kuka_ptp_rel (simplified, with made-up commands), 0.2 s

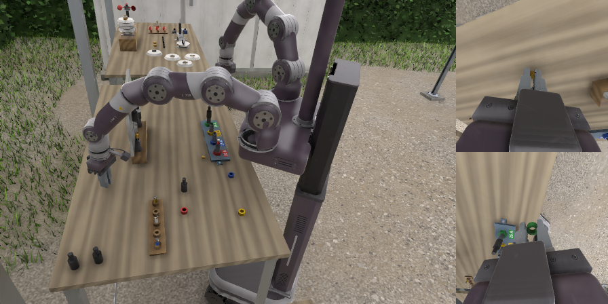R joints 30 24 29 94 0 33 5, 399 -380 154, -1 0 -100, -57 -82 0, 23. L joints 21 64 17 54 0 44 -15, 551 374 40, 1 0 -100, 11 -99 0, 10. Torso joints 812. Base. Camera -107 1007 815, 25 -77 -59, -93 -36 8

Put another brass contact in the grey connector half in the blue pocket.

R: GRIP(0.7)
L: PTP_REL {A1 -1.41, A2 -8.76, A3 3.15, A4 7.73, A5 0.00, A6 -2.12, A7 1.40}
L: GRIP(0.3)
